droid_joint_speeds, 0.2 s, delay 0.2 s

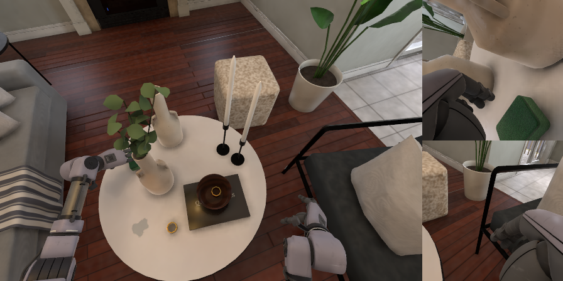R joints -22 -2 129 -14 -67 52, 371 -287 180, 26 28 -93, 71 -70 -2, 96, tips 15 -12 123, 26 105 124, 5 106 125, -16 106 122, -40 102 103. L joints 13 29 77 60 -57 -88, 555 437 98, 42 21 -88, -46 89 0, 96, tips 15 12 123, 26 -105 124, 5 -106 125, -16 -106 122, -40 -102 103. Torso joints 241. Base. Camera 227 4 888, 51 3 -86, 7 -100 0

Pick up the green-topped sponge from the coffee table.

[-0.01, 0.01, 0.00, 0.00, 0.01, 0.01, 0.00, 0.000, 0.000, 0.000, 0.000, 0.000, 0.000, 0.000, 0.000, 0.000, 0.000, 0.000, 0.000, 0.000, 0.000, 0.000, -0.01, 0.00, 0.00, 0.00, 0.01, 0.00, 0.00, 0.000, 0.000, 0.000, 0.000, 0.000, 0.000, 0.000, 0.000, 0.000, 0.000, 0.000, 0.000, 0.000, 0.000, 0.000, 0.003, 0.000, 0.000, 0.00]
